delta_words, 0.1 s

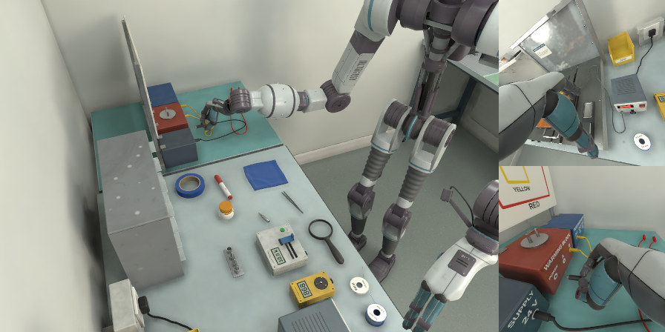R -227 1042 1362, -53 83 -18, -32 1 95, 0, tips 24 45 133, 27 68 137, 9 55 78. L 363 769 387, 0 100 0, 70 0 71, 119, tips 21 13 152, 30 -130 154, 6 -130 154. Base. Camera 1088, -1 69 73, 100 2 0

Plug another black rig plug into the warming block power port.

R left 10 down 5 near 8 tipaway 1 cw 2 open 1t501509496i502491495m500499501 L up 1 away 1 tipaway 0i500500500m500500500 B500500500
